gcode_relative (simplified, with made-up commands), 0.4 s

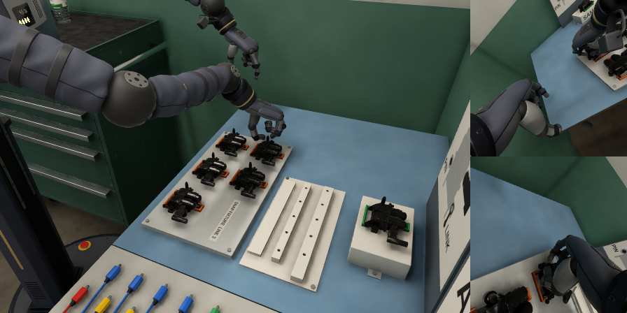R 626 65 23, 8 -14 -99, 97 23 4, 6, tips 18 31 106, 18 60 109, 7 44 64, -10 43 56, -22 42 51. L 566 297 122, 1 0 -100, -91 42 -1, 45, tips 15 -6 124, 15 -87 125, 6 -44 74, -10 -40 66, -22 -39 60. Base. Camera 533 -741 552, 0 81 -59, 100 -1 -2

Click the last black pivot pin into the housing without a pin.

T1 G91 G1 X-0.7 Y-0.3 Z17.7 A0.0 B0.0 C0.0 S21.4
T1 M100 (thumb) -2.1 -8.4 0.2
T1 M100 (index) -2.2 10.0 0.0
T1 M100 (middle) 0.0 0.0 7.3
T1 M100 (ring) 0.1 -2.3 7.3
T1 M100 (little) 0.8 -1.6 6.3
T2 G91 G1 X0.0 Y0.0 Z0.0 A0.0 B0.0 C0.0 S44.5
